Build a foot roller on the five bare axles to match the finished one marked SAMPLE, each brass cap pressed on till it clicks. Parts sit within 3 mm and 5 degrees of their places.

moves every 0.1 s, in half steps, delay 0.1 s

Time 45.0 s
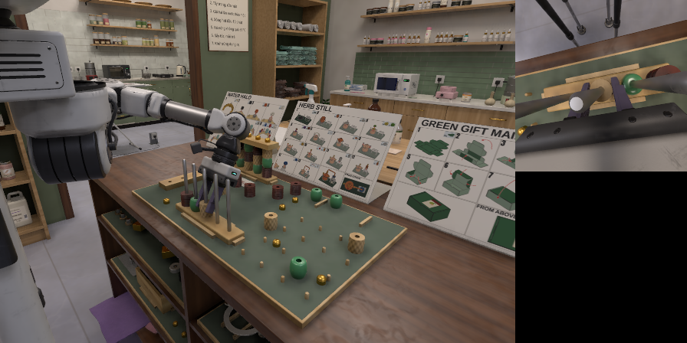C521 R464595422463586465431500572034e398527456

hold
hold
hold
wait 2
R512486510
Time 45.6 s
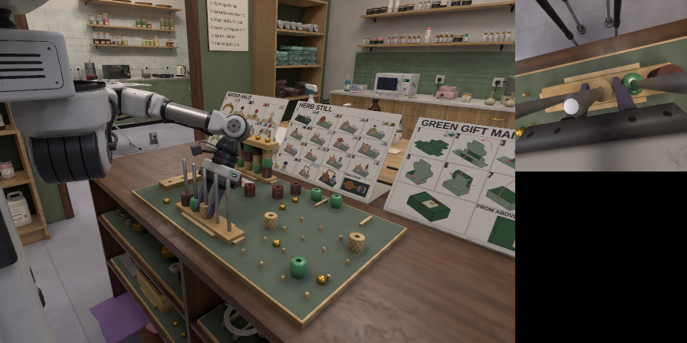C521 R464595422463586465431500572039e398527456

R525472523
R545466532500496500500
R561468534500488500500
R581480529500478500500
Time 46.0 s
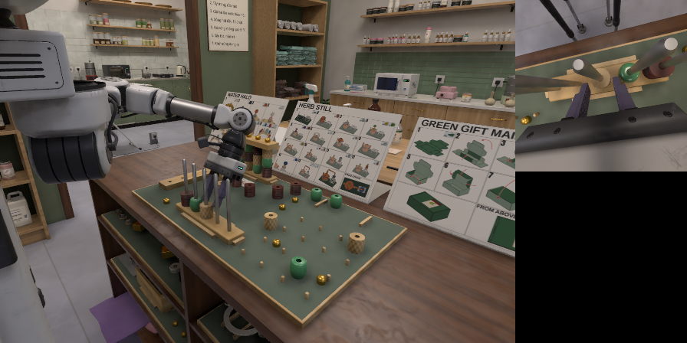C521 R471590427464586464429500571039e405525457

R595494522500470500517e566502511
R603502520502464500500e572504509
R605502520502464500500e572504505
R605502520500464498500e566510503
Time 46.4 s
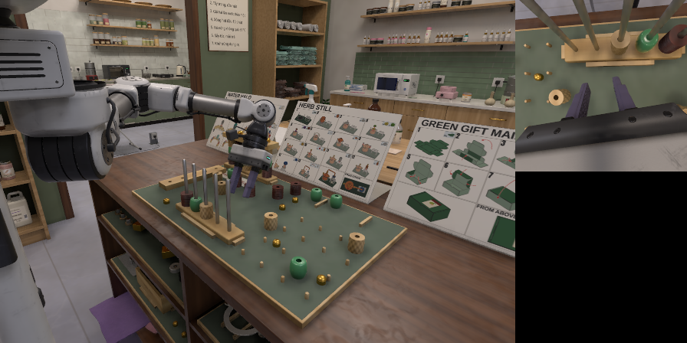C521 R492588432473586457415499553039e420526459

R603502520500464498500e568508499
R603502522500462498500
R605502522500462500500
R605502522500464500500
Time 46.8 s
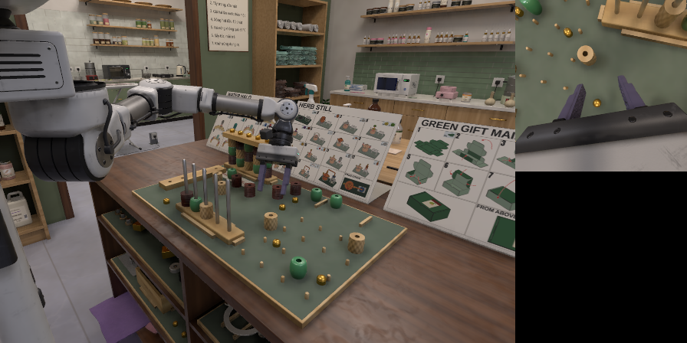C521 R515588436486586451404500528056e435528458

R605504522502464498500
R605502522502462498500
R605502522502464498500
R603504522502464498500
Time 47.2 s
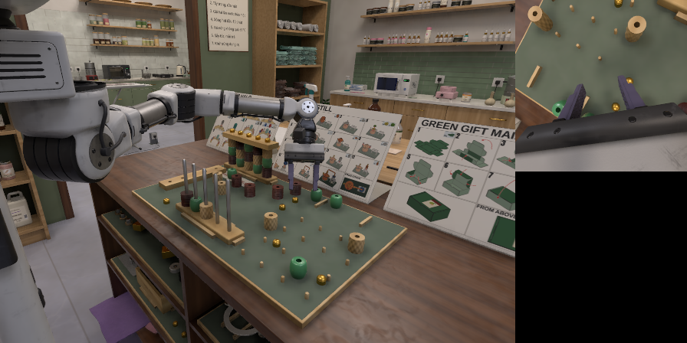C521 R537588441499586450400499501056e451531454

R597504522500466500500
R577502519500472500500
R554500512502480498500
R528500507502490498500
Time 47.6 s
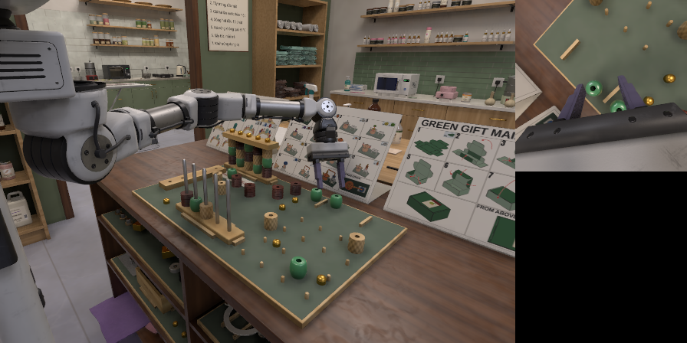C521 R556588445510586450402499479056e464533449

hold
hold
hold
R500520494
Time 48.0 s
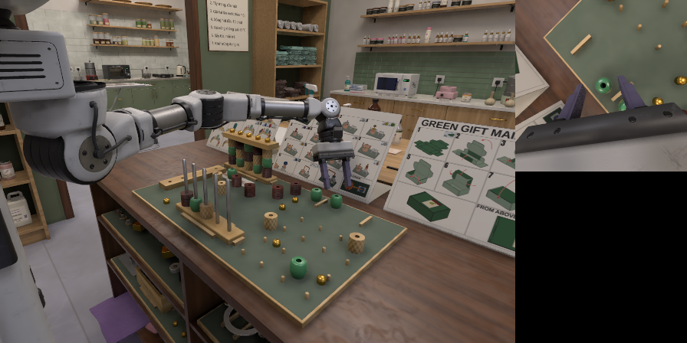C521 R558588446511587451403500477056e465533449

R498538490
R498550492
R500548496500500500466
R500534498e504510500
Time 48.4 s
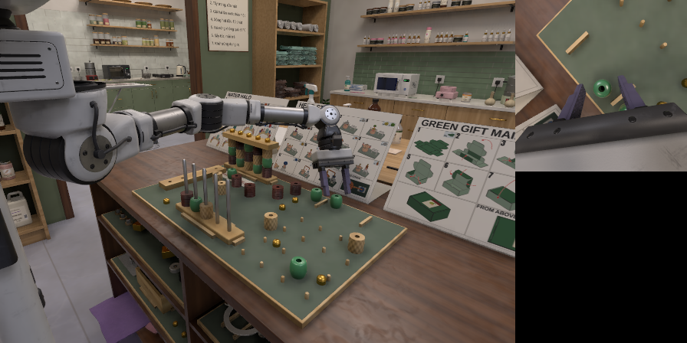C521 R558597444511587451403500477056e465538449

R500518500
hold
hold
hold
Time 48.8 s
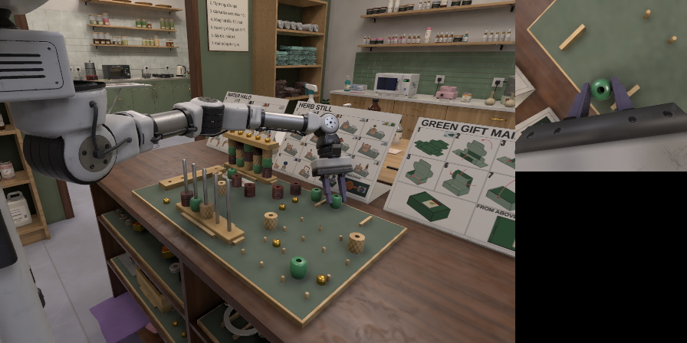C521 R558600444512586451403500477035e465538449

hold
R498482500
R490462496500504500500
R461446484500514500500
R431442473500524500500
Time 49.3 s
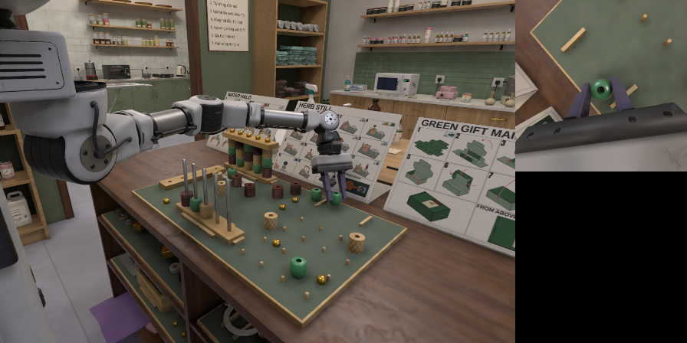C521 R557595443510587451402500479035e461534451

R417442469500528500500
R411444466498532500500
R409446464498532502500
R407446464498532502500
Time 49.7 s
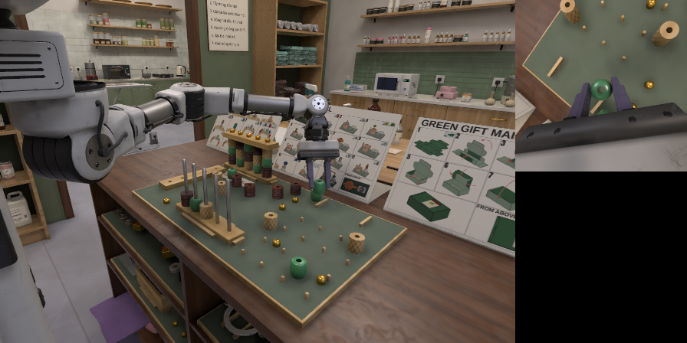C521 R538583436500587450400501500035e447526455

R407448466498534502500e438466509
R407450466498534500500e442462506
R407452464500534500500e442468504
R405454464500534502500e442474502
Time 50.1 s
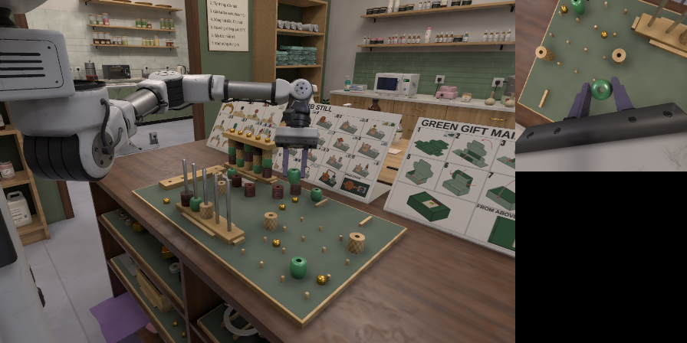C521 R518572429488587452403501524035e433519457

R405454466498534502500e442476500
R405458466498534502500e442478498
R403462464500534502500e442480496
R401466464500536502500e440484494
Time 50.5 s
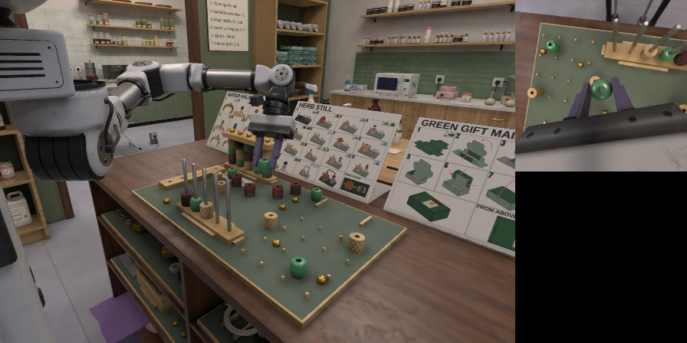C521 R498563422476587456412500548035e420514457

R401472466498536500500e438492494
R407480466498534500500e442496494
R425490473498528502500e456498494
R447498482500520502500
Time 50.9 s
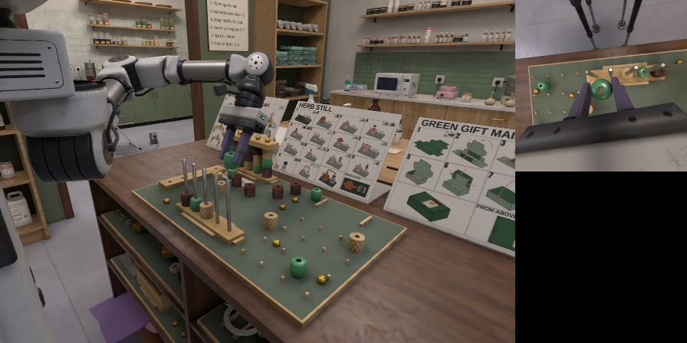C521 R478558414467587464427500568035e408513455

R474500491
hold
hold
R500500500
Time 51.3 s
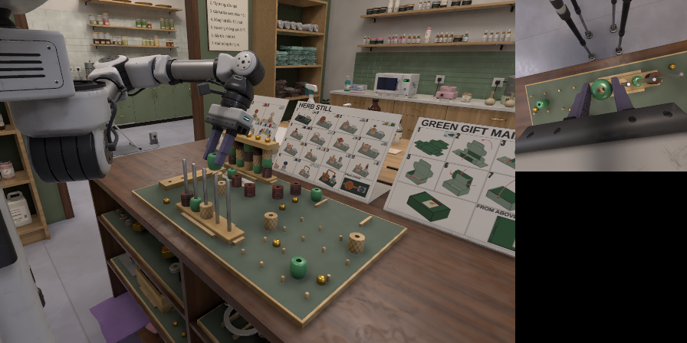C521 R473558413464587466431500572035e406513455

hold
R498510502
R498522504
R500532502
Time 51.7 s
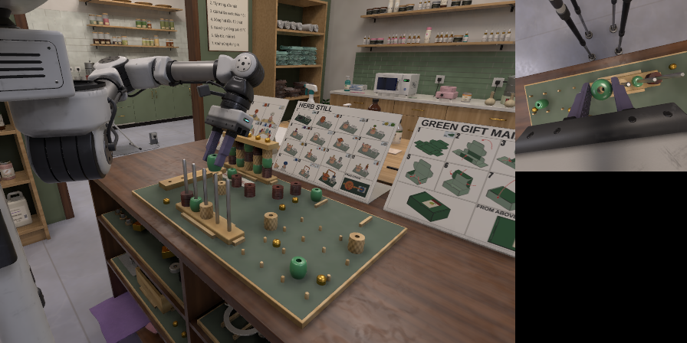C521 R472561413464587466431500572035e406514455

R500540500
R500558500
R500574500e500536508
R500584500e506536506
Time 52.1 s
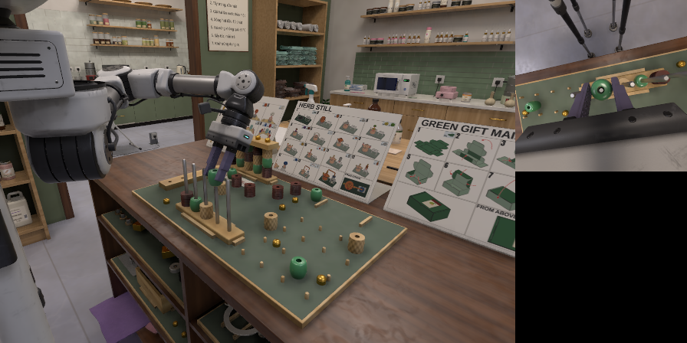C521 R472573413464586465431500572035e406521457

R500586500e506540506
R500582500e504542506
R500572500e506538504
R500554500e506528502
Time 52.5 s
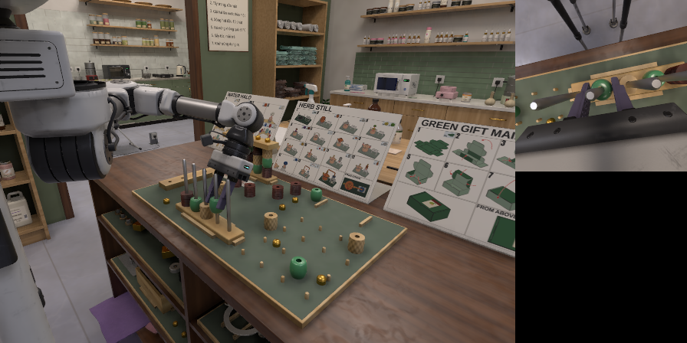C521 R472591413464586465431500572035e407530458

R500534500500500500510
R500516500500500500504
hold
hold
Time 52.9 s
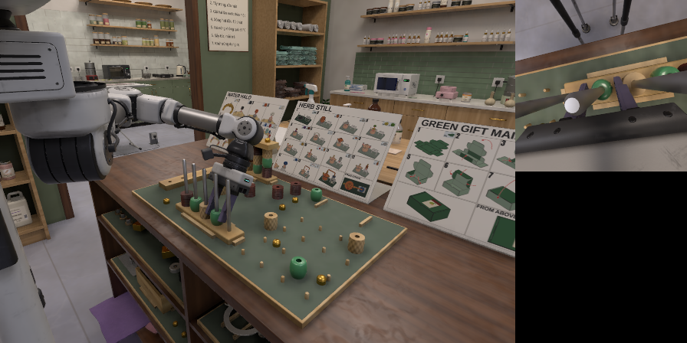C521 R473595413464586465431500572042e408532458

R498500502
hold
hold
hold
R512486510
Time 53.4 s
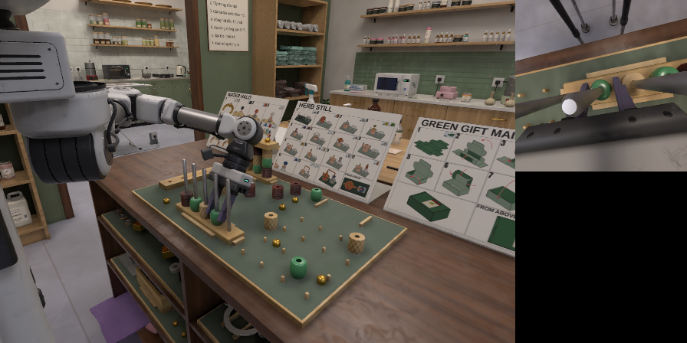C521 R472595413464586465431500572039e407532458

R525472525
R542466544
R554468558500500500517
R561482569e550472502
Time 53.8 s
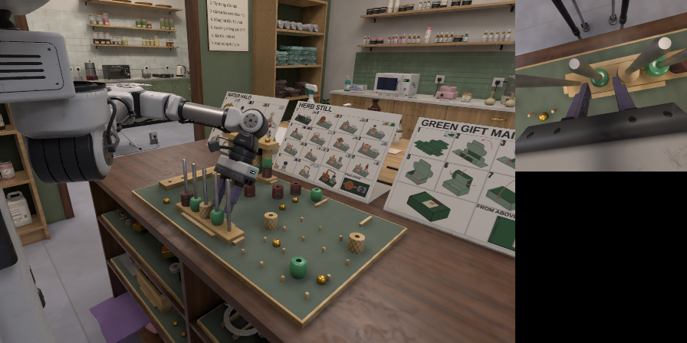C521 R479589420464586465431500572039e413529459

R565496577e558466500
R569502581e566480499
R569504583e570492497
R569504583e574484493
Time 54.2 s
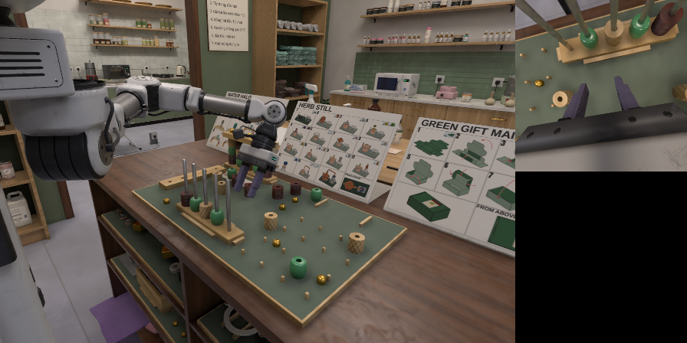C521 R494588437464586465431500572056e427525459

R567502583e576490491
R567502581e580506489
R563504577e579518487
R550504560e569514487
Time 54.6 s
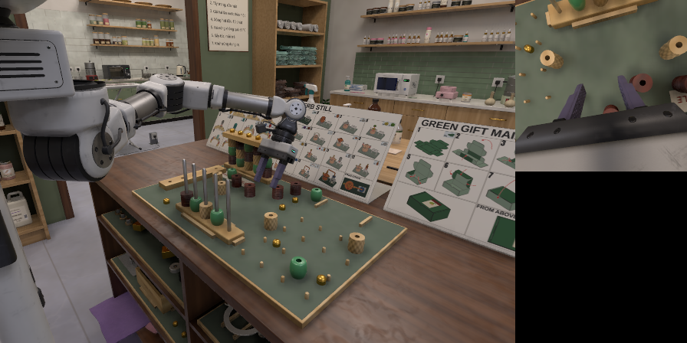C521 R508588454464586465431501572056e444525456

R534504541
R517502523
hold
hold
